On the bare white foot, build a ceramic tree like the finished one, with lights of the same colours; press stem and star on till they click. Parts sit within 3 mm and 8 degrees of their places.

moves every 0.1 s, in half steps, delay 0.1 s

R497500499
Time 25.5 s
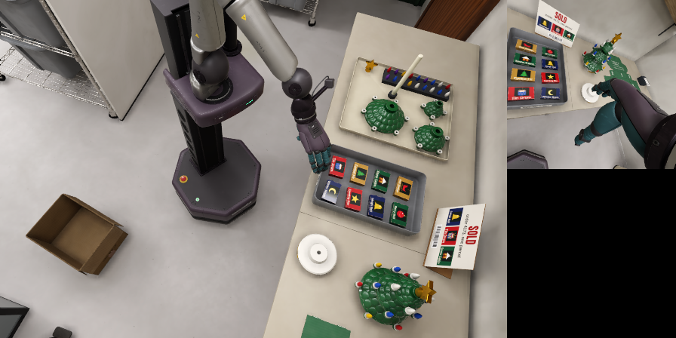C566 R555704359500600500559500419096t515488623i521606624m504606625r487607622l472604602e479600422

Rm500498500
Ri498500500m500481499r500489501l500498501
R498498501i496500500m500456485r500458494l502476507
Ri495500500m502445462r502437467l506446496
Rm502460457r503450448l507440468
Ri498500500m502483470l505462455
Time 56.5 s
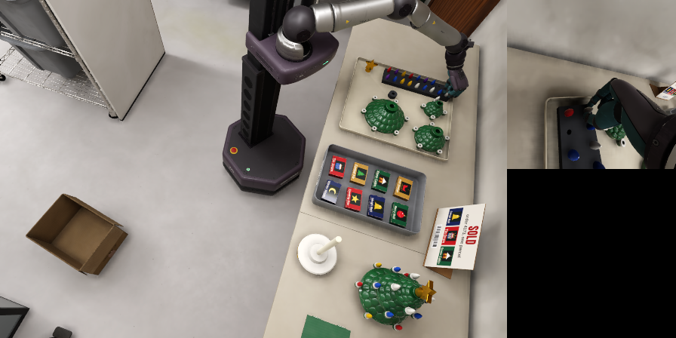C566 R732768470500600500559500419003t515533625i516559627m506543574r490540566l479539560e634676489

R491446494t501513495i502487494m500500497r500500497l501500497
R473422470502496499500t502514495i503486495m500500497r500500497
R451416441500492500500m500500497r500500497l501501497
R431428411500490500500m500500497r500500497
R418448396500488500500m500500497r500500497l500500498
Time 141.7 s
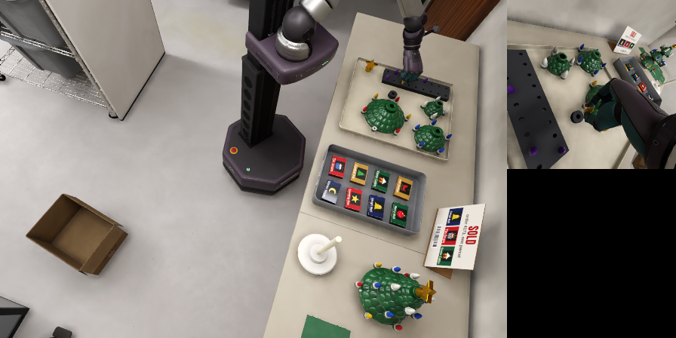C566 R672749468501600501525500403002t515534624i516558625m507544568r491540560l479540555e605630506

R415476377500522500500m500500497r500501497l500501498e486464454
R413480378500522500500e490468453
R413486378500522500500e495474453
R416500378500520500500t502513496i502488496m500501498r499501499l500501498
R418518382500520500500
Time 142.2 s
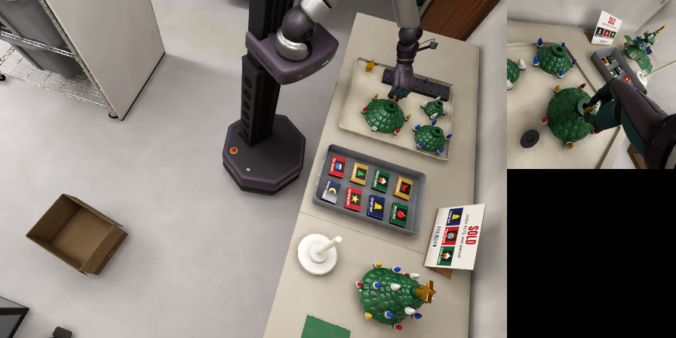C566 R655745443500600500510500400002t515534624i516558625m507544564r491541557l479541553e603623497

R427546395498520501500
R439570416498518501500r500501499
R459578446
R477570472
R489546488
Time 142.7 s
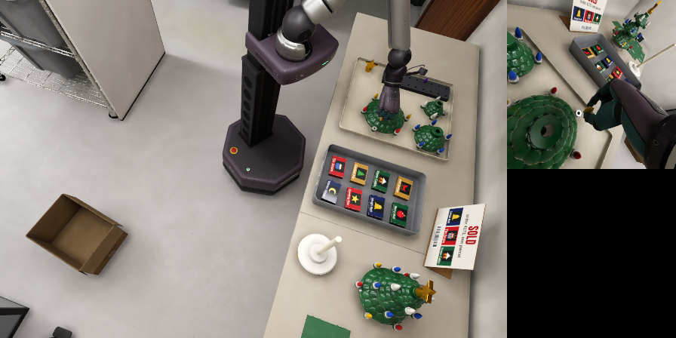C566 R642756425500600500498500400002t516534624i517558625m507545563r490542556l478541551e613633494

hold
R497506499
hold
hold
R499508503
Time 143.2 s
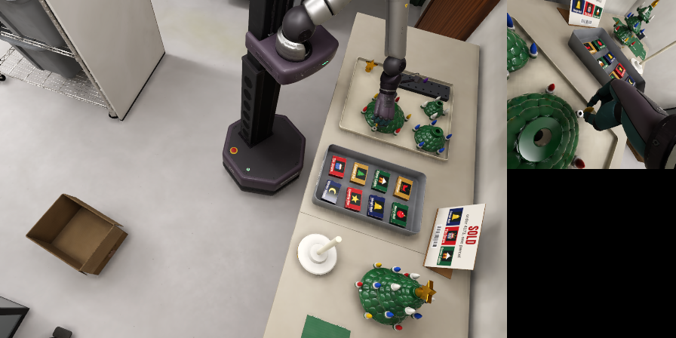C566 R642761424500600500498500400002t516534624i517558625m507545563r490542556l478541551e616636494

R499520503
R499532503
R498538501
R498528501
hold
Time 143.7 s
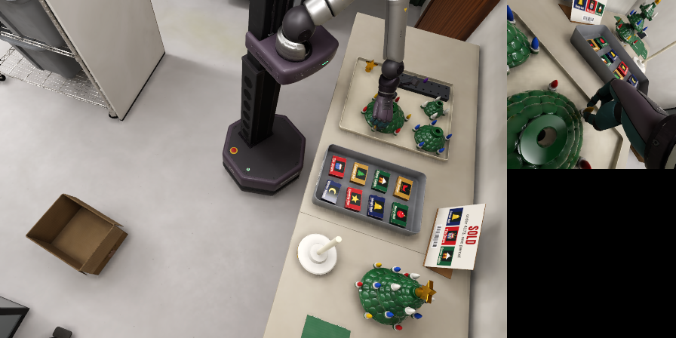C566 R642767424500600500498500400002t516534624i517558625m507545563r490542556l478541551e619641496

R498504501
hold
hold
hold
R497500499t502506498i501493498
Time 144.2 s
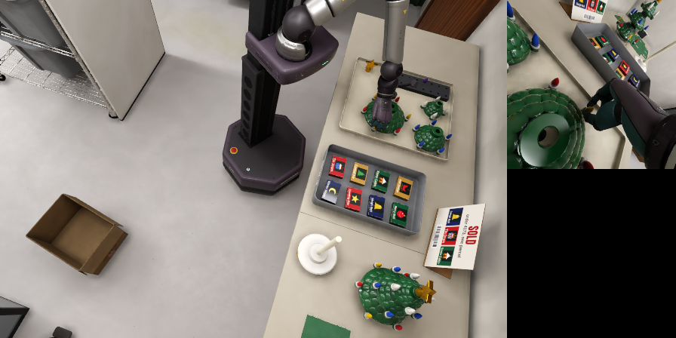C566 R642767424500600500498500400002t516534624i517558625m507545563r490542556l478541551e619642496

Rt500499500i500499500
Rt500498500i500502500
R498500501t500496500i500504500
Rt499490500i499512500m500500502r500499502l500499501
R498496501t499478501i499523500m500500504r500497503l501497503
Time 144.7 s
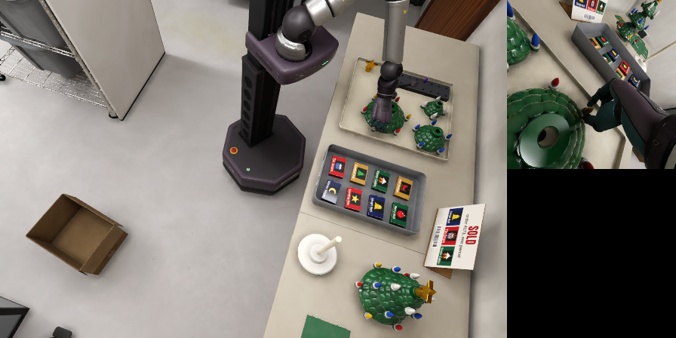C566 R642768424500600500498500400011t516529624i516564625m507545563r490542556l478541551e620642496

R498472501501500497500i499521500m500500506r500499506l500498505
R501446504501496494500t500487500m499500506r500499504
R509432518503486483500t501493500m499500505r500500503l500500502
R517432529505476475500t501498500m500499505r500500502l501500502
R526440543506468469500t500499500r500500502
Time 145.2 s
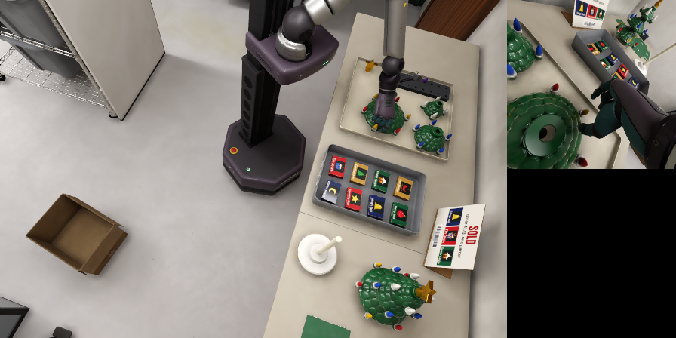C566 R644758426507600502504501400041t515509625i515584625m506544572r490540562l478539556e613634498

R532448548507466467500m500499502r500500502l501500502
R536454553507464464500r500500502l500500502
R538462554507464464500r500500502e475522577
R538474554507464464500e490544579
R536488550507466464500l500500501e505560572
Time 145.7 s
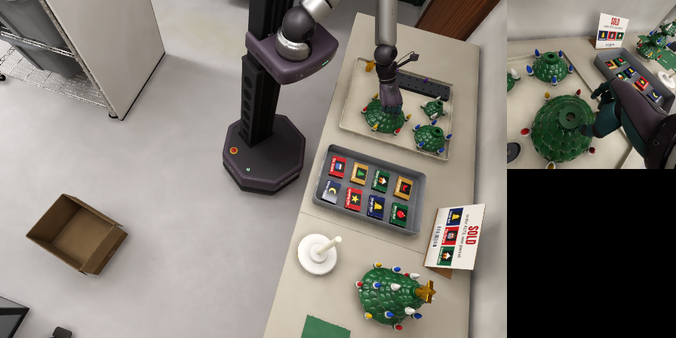C566 R653750437529595511529502404041t515509625i515585625m506543574r490540565l478539559e607635511

R525504537505474472500e516564552
R512516518e521558534
R504518507e517540518
R498512501501498497500
R498504501
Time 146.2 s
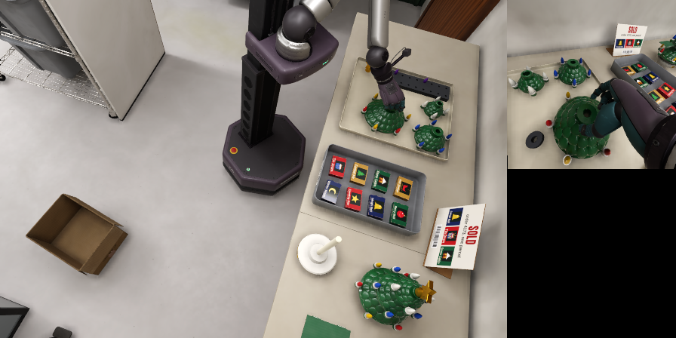C566 R657751442539591517540500408041t515509625i515585625m506543574r490540566l478539560e610645519

hold
hold
R498516501t500504500i500495500
R498532501
R497534499t500504500i500495500
R497524499t500503500i500495500
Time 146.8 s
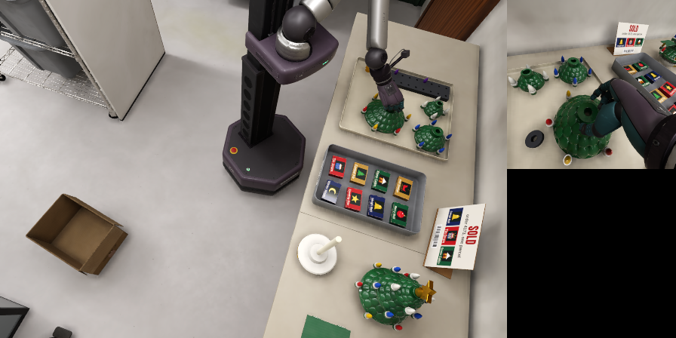C566 R657755442539591517540500408035t515512625i515580626m506543574r490540566l478539560e612649520

Rt500503500i500495500
R497504499t500504500i500495500
Rt500504500i499500500
Rt500504500i500501500
Rt500505499i500493499
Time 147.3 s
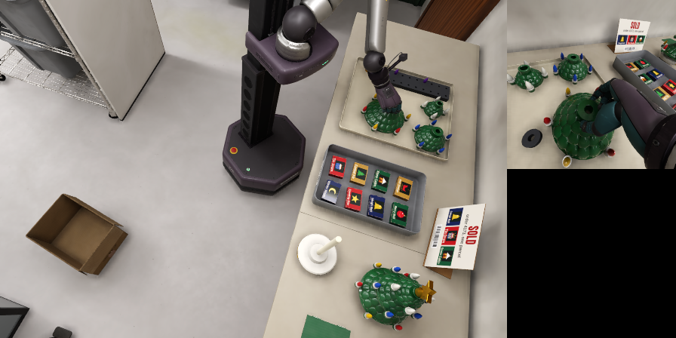C566 R657757442539591517540500408029t515517625i515577626m506543574r490540566l478539560e613651520

Rt501518497i502479496m500500498r500500498l501501498
Rt503531491i504467490m500500497r500500497
Rt503534489i505465488m500500497l501500497
Rt503536488i505465487m500500497r500500497l501500497
R497496499m500500497r500500497
R497484499t503535489i505464487m500500497r500500497l500500498
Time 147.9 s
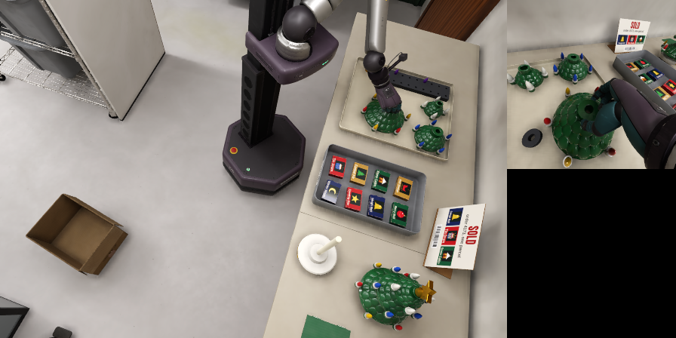C566 R656757442539591517540500408025t515519624i515574625m506543570r490540562l479539556e612651520

R499468498m500500497r500500497l500500498
R494444492e473442485
R487428480t507535489m500500497r500501498l500501498
R469416454t513534489i493465486m500500497l500501498
R451416424t515534489r499501498e480416427
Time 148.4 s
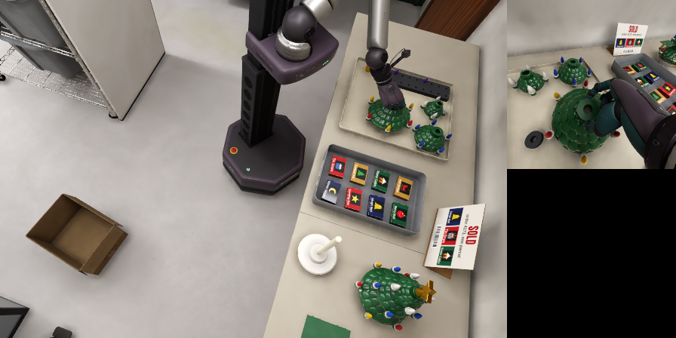C566 R656749440539591517540500408022t508520623i527572626m506543565r491540558l479540553e608639515

R438422400t516535489m500501498l500501499e490426410
R431430390500502500500t510536488i504466487r499501499l500501499e492438402
R428434385t503537488i506467488m500501499r500502499
R426438383
R425438382499504498500t499536488e483452396
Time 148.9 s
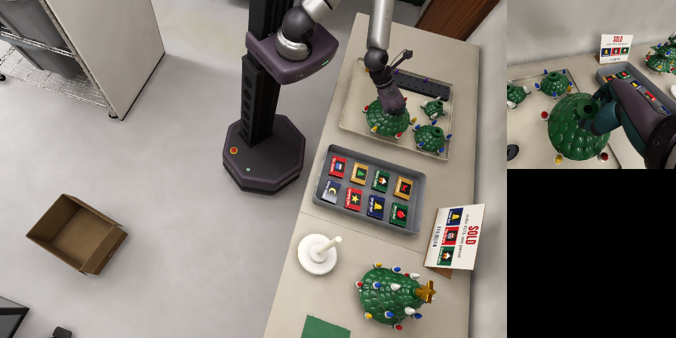C566 R644734420539591517539500408026t522518624i514573625m506545563r490542556l478542551e606626495

R425438382e482460401
R426440383e484468407
R424440383500504500500e482474409
R425440382i503465487e484482412
R425440382500504500500e486490415
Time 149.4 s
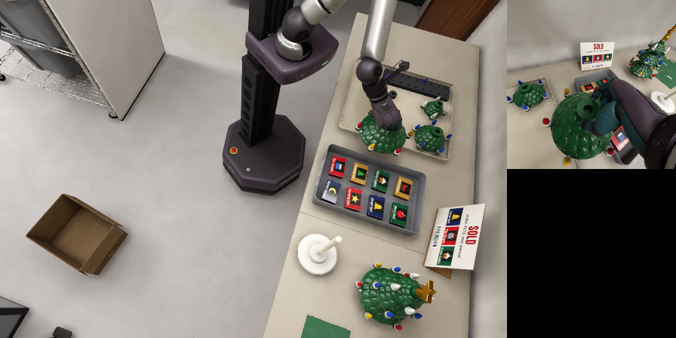C566 R631724398539591516538500407026t517518624i517574626m506545563r490543556l478542551e603620479

R424440383e489498416
R424440383500504500500
R424438383
R425440382
R425440382499504498500
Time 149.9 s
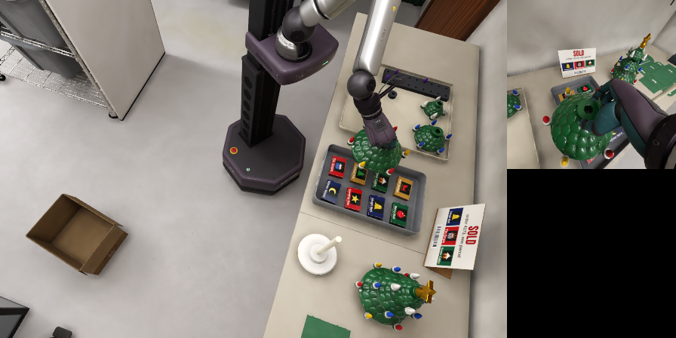C566 R615711371540590515536500407026t518518624i514573625m506545563r490543556l478542551e601619458

R424440383t502536488e492524406
R424440383500504500500
R425440384
R426440383500504500500
R426440383
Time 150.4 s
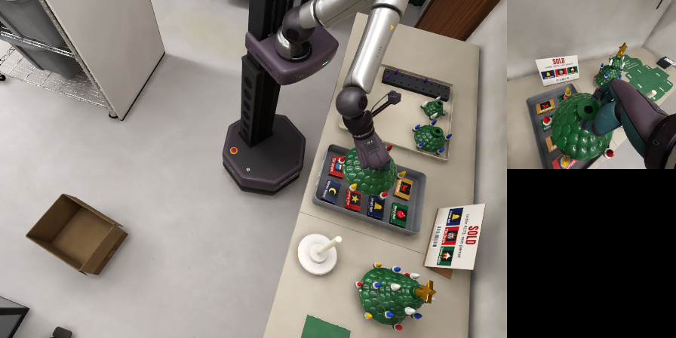C566 R600699347540591515534500406026t517518624i514573625m506545563r490543556l478542551e598624439

R426440383t502536488
R425442384499504498500
R425442384
R425442382497504499500
R425446382
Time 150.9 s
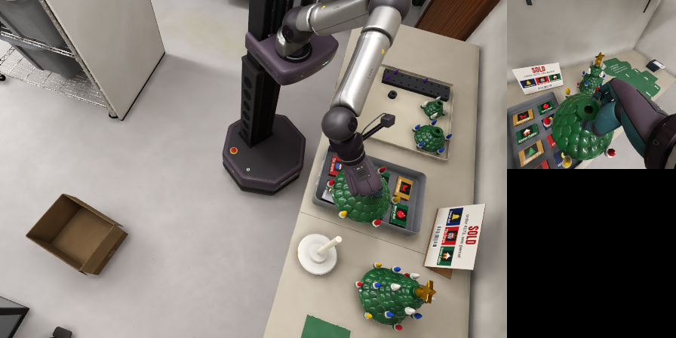C566 R586688322541590514532500405026t516518624i514573625m506545563r490543556l478542551e587632418

R425454382
R430472388499502498500t502535488
R436492398
R453516426499502498500
R472532454
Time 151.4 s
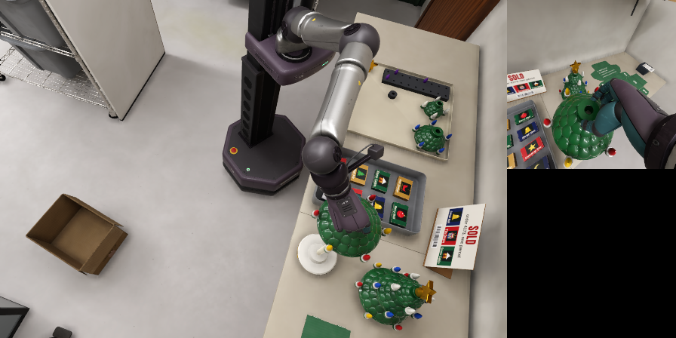C566 R571682298541590513530500405026t514518624i514573625m506545563r490543556l478542551e567646399

R488532479
R498522494t506536488
hold
hold
hold
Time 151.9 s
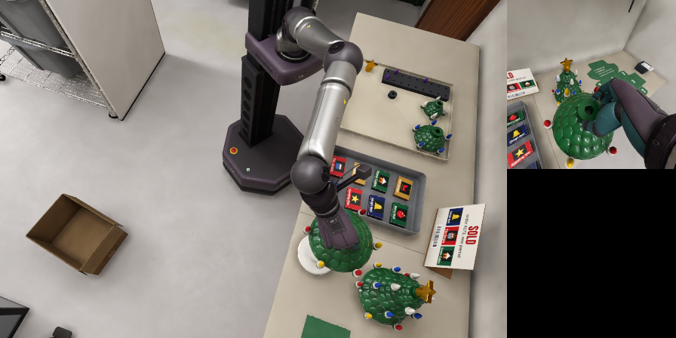C566 R569688294541590513530500405026t514518624i514573625m506545563r490543556l478542551e565649396

hold
hold
hold
R501496504
R502496506
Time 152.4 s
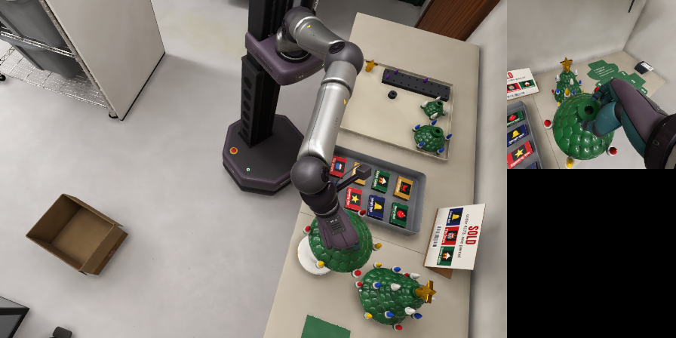C566 R569688294541590513530500405026t514518624i515573625m506545563r490543556l478542551e565649396

hold
R500494507
R499494506
hold
hold
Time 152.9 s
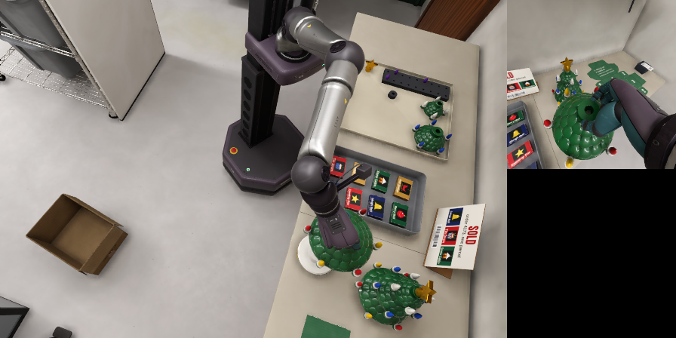C566 R569688294541590513530500405026t514518624i514573625m506545563r490543556l478542551e566649397

hold
R501498502
R503500501
R503504501
R502506503
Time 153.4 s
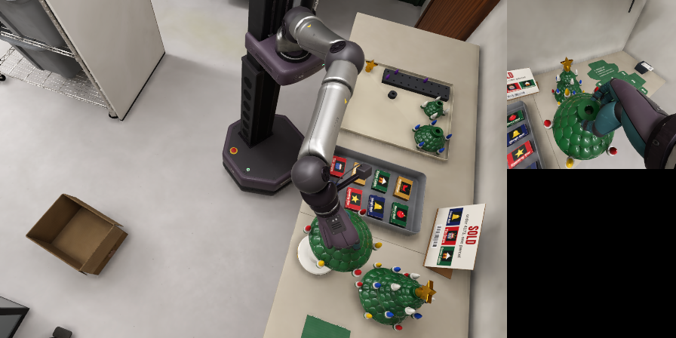C566 R569689294541590513530500405026t514518624i515573625m506545563r490543556l478542551e566649396

R501508504
R501510504
R499510503
R499510503
R499510503
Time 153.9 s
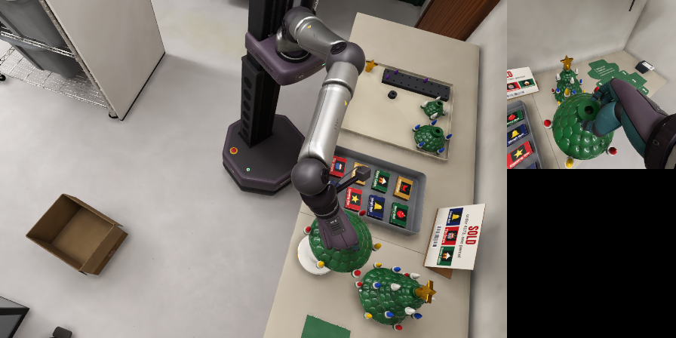C566 R569691294541590513530500405026t514518624i515573625m506545563r490543556l478542551e567650396

R499508503
R499506503
hold
hold
hold
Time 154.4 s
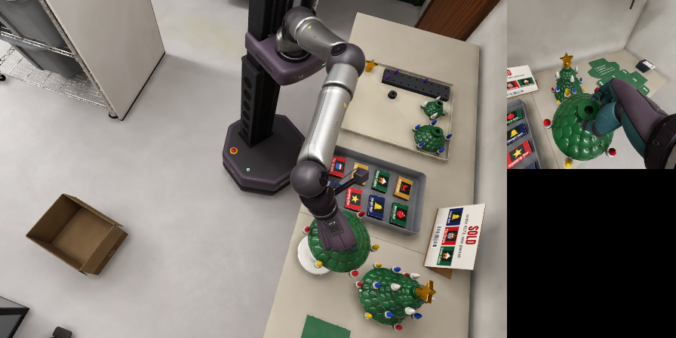C566 R569693294541590513530500405026t515518624i514573625m506545563r490543556l478542551e567650396

R501516504
R499538503500502500500
R499570503
R499590503500502500500
R499606503
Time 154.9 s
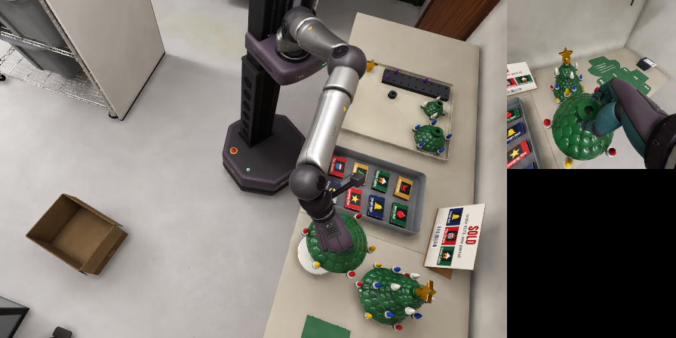C566 R569703294541590513529500404026t515518624i514573625m506545563r490543556l478542551e569653395

R499614503498504501500
R499618503
R501618502
R499618503500504500500
R499616503
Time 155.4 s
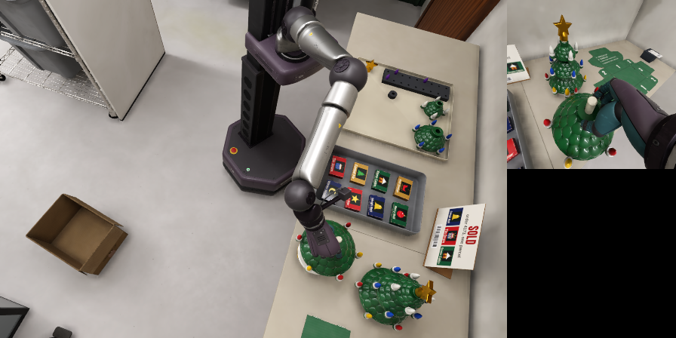C566 R569727294541590512527500404026t515518624i514573625m506545563r490543556l478542551e572662393

R499606503
R499594503
R499570503
R499548503
R501524502
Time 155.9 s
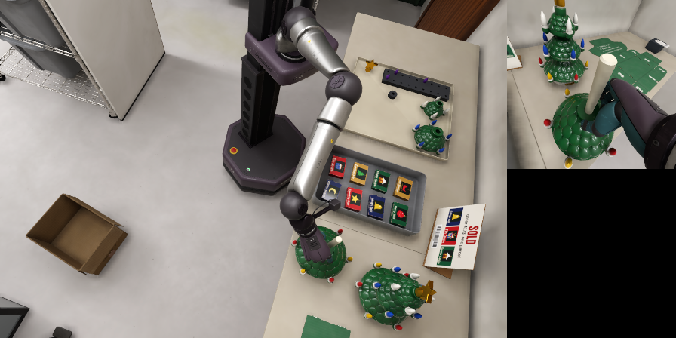C566 R569746294541590512526500404026t515518624i514573625m506545563r490543556l478542551e571671390

hold
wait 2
R501500502t503528493i504474492
Rt501510499i501491499
Rt500499500i500501500
Rt500497500i500503500
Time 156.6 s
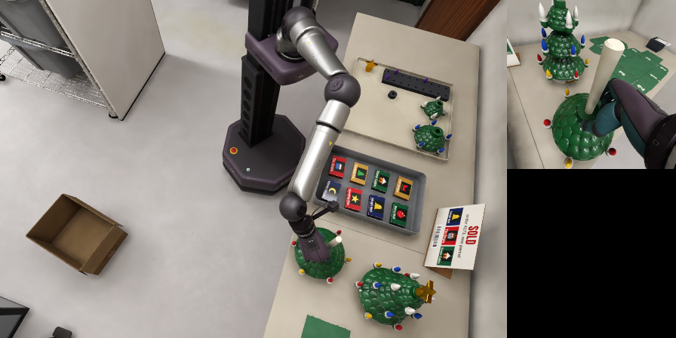C566 R569748294541590511526500404029t514516624i514574626m506545563r490543556l478542551e571672390

R499500503t500496500i500505500
R497496502t501496500i501507500m500499505r500500503l500500503
R480480499t501498500i501504500m500498507r500499504l500499503
R459458493t501500500m500498508r500498507l501498506
R435430486t500502500i500499500m500500506r500499504
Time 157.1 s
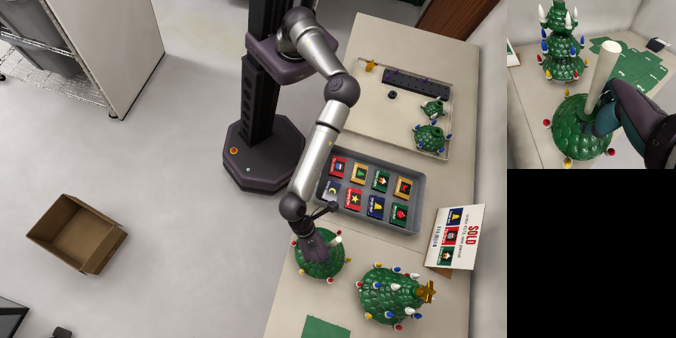C566 R567746294541590511526500404035t515512624i515580626m506543570r490541561l478540555e569671390

R418410485500498500500m500501504r500501503l500500503
R411394485500496500500r500500502l500500502
R413384493500494500500
R431376508500492500500m500500501
R455376530500490500500r500499501l500500501
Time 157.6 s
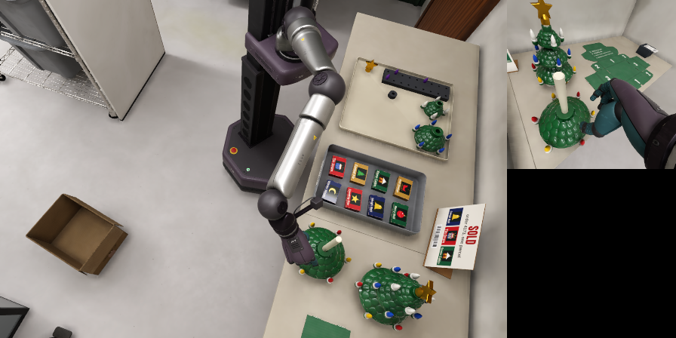C566 R551725291541590512529500404033t515513624i515580626m506544574r490541564l479540559e556666389

R504394555500488500500
R551422579500488500500r500500501e576422538
R590456591500486500500r500500501
R610478595500486500500
R617494595500486500500
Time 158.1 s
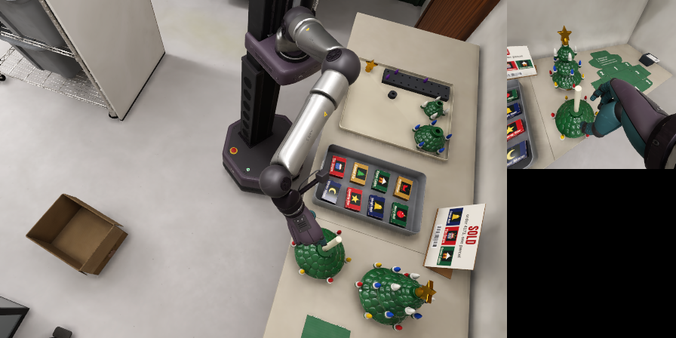C566 R560710305540590515537500407033t515513624i515580626m506543574r490540566l478540559e569650397

R617500595500486500500
R617502595500486500500
R618502594500488500500
R618502594501488502500
R618502594503488501500
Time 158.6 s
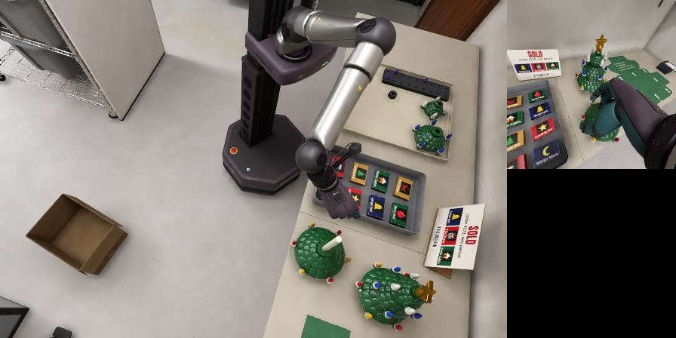C566 R584710324538591518545499411033t515513624i515580626m506543574r490540566l478540559e588639412

R618502594503486501500e566466581
R617500592502486499500e560470582
R617500592500486500500
R617502592500486500500
R617502592500486500500
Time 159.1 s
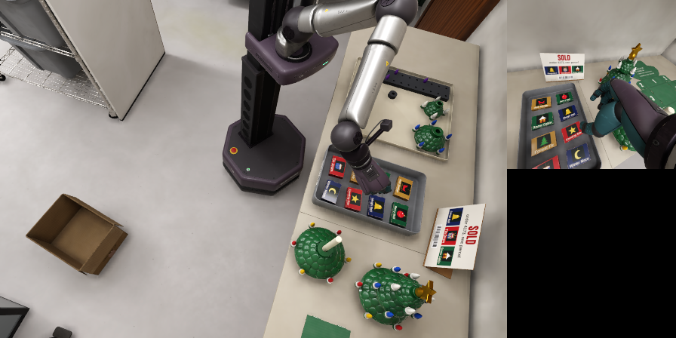C566 R608711343536591522553500415033t515513624i515580626m506543574r490540566l478540559e600632429

R617502592500488500500
R617502592500488500500
R617500592500488500500e531484583
R615500592500486500500e527488580
R615500592500488500500e525492577
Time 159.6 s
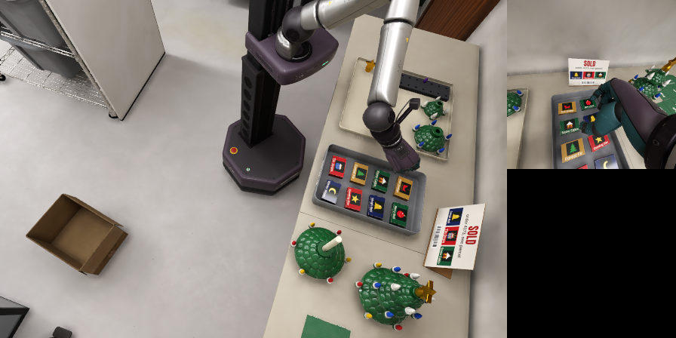C566 R633712361534591525561500420033t515513624i515580626m506543574r490540566l478540559e606628447

R616502591500488500500
R616502591500488500500
R616502591502486499500
R615500592502486499500
R615500592500486500500e517508561
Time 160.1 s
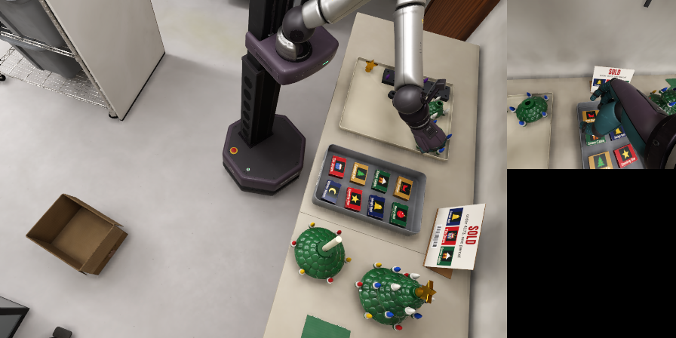C566 R657712380531591529568500426033t515513624i515580626m506543574r490540566l478540559e610626461

R616502593500488500500e520512562
R617504592499488498500e522518558
R616508591499488498500
R612522588499488498500
R607540585500488500500
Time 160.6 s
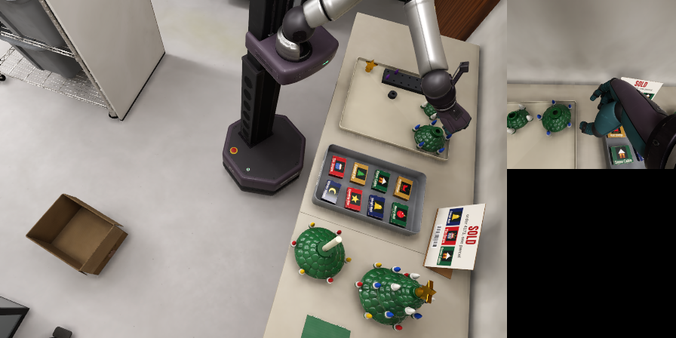C566 R681714398528591531574500433033t515513624i515580626m506543574r490540566l478540559e614630472

R597566577500488500500
R586588567502488499500
R567610554502490499500e550570503
R550624541499490498500e552578494
R531632528e548582489
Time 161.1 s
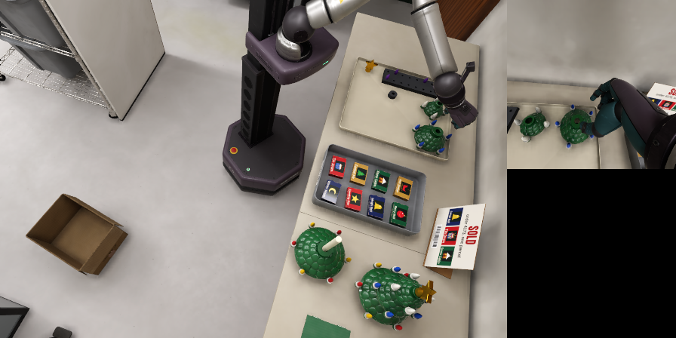C566 R698732412525591533579500439033t515513624i515580626m506543574r490540566l478540559e623642474

R519630518499494498500e544582483
R508610509
R503584505
R499550503
R497524502
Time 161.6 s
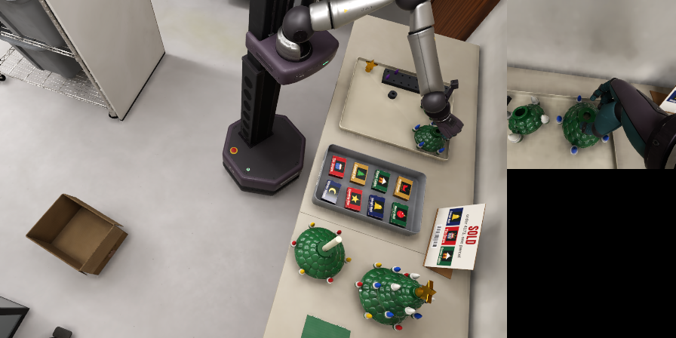C566 R701754414525591534581500441033t515513624i515580626m506543574r490540566l478540559e629655471

hold
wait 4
R497496499
R496496498
hold
R496498498
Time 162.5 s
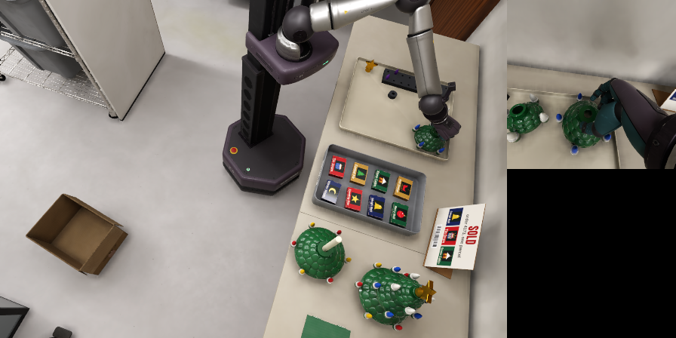C566 R701755414525591534581500441033t515513624i515580626m506543574r490540566l478540559e630655471

hold
hold
hold
R494514502t500505500i500495500
R492528503
R492530503t500505500i500495500
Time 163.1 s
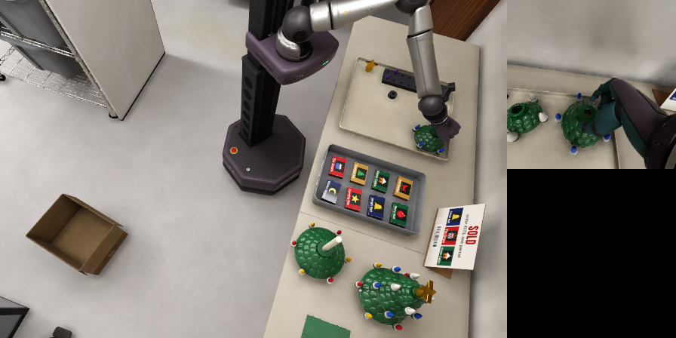C566 R701757414525591534581500441028t515517624i515576626m506543574r490540566l478540559e630656470

R495522503t500504500i500494500
R497510502t500504500
Rt500504500i500497500
Rt500505499i500493499
Rt501515497i502483496m500500497r500500498l501500498
Rt502525493i504473491r500500497
Rt502527492i504471490m500500497l501500497
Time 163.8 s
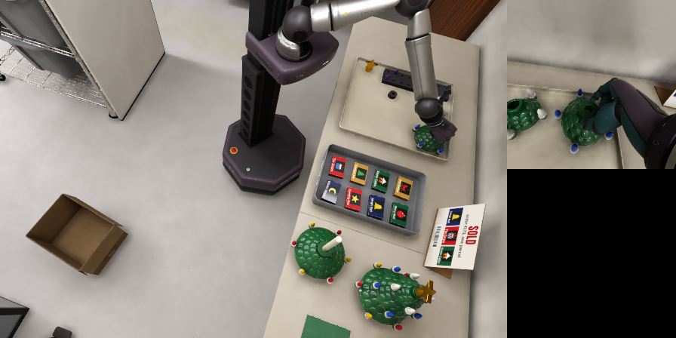C566 R701760414525591534581500441022t516521624i515572625m506543572r490540565l479540558e631658470

Rt502528492i504471490m500500497r500500497
R498496501m500500497r500500497l500500498
R497486499m500500497r500500497l500500498
R497470499m500500497r500500497l500500498e496488508
R491444494
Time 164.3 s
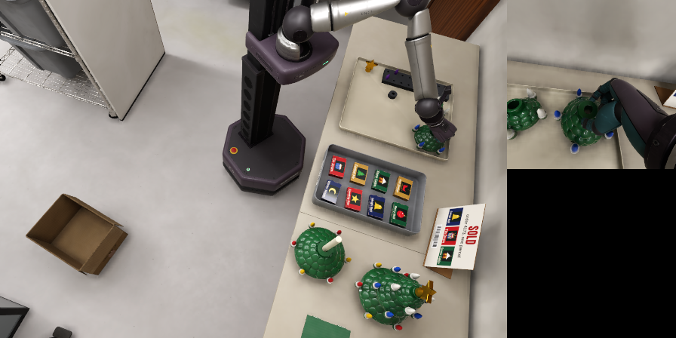C566 R700759414525591534581500441021t515521624i517571625m506544568r490540560l479540555e630657470

R481426486m500500497r500501497l500501498
R457416464500504500500
R431420440500508500500
R410426420500512500500t504528491m500501498r499501499l500501498e472448476
R399434414502516499500e474454472
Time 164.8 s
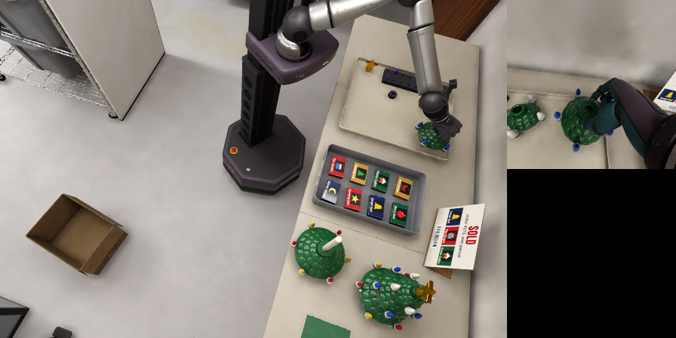C566 R694745408526591533579500439021t514521624i517571625m506544564r491541557l479541552e625646469

R395438412502518499500e474460469
R394440410500522500500t505528491r500501499
R393442408500522500500
R393444408500522500500
R392446407500522500500e473472460
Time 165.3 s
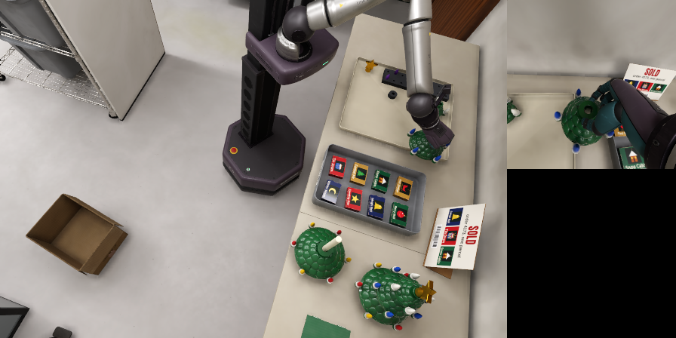C566 R673733389530591529570500428021t515522624i517571625m506545563r490542556l478542551e620638462

R393446408500522500500e474476462
R392446407500524500500e476480461
R393444408500524500500e474482457
R390444408500524500500e474484455
R391444409500522500500
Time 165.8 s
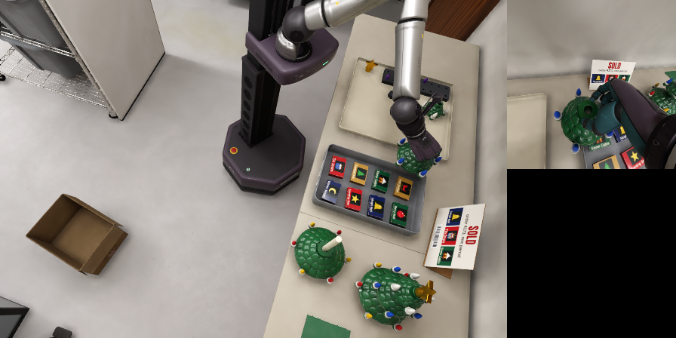C566 R652723370535591524557500418021t515522624i517571625m506545563r490542556l478542551e614633454

R392444407500522500500
R393446408500522500500
R392444407500522500500
R393444408500522500500
R391444409500524500500e474506443
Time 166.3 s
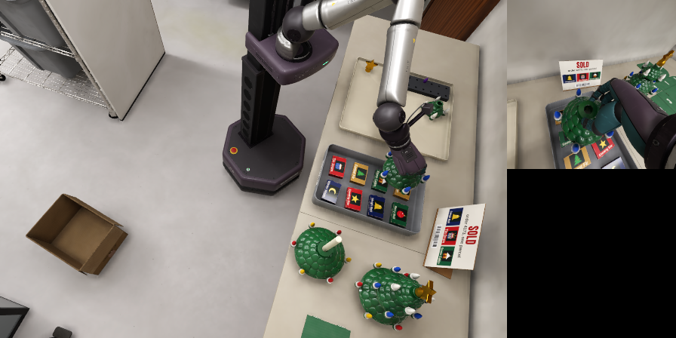C566 R630712350538591518544500410021t515522624i517571625m506545563r490542556l478542551e608631443

R391446409500524500500t505528491r500501500
R393446408500524500500
R393446408500522500500
R393444408500522500500
R391444409500522500500
